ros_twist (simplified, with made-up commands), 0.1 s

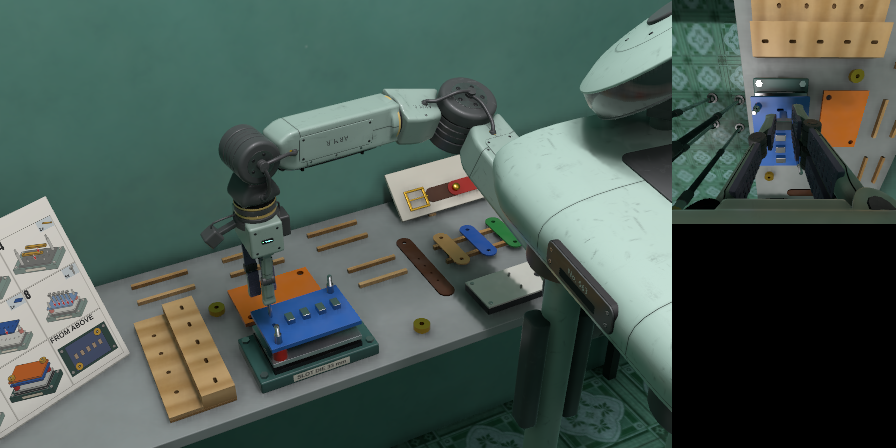R 493 416 936, 1 0 -100, 99 13 1, 19. Base. Camera -557 571 1774, 80 -21 -57, -29 -96 -5

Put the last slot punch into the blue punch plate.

twist: {linear: {x: -0.009, y: -0.009, z: -0.034}, angular: {x: 0.00, y: 0.00, z: 0.00}}
gripper: {position: 0.009}
cmd_vel: {linear: {x: 0.000, y: 0.000}, angular: {z: 0.00}}
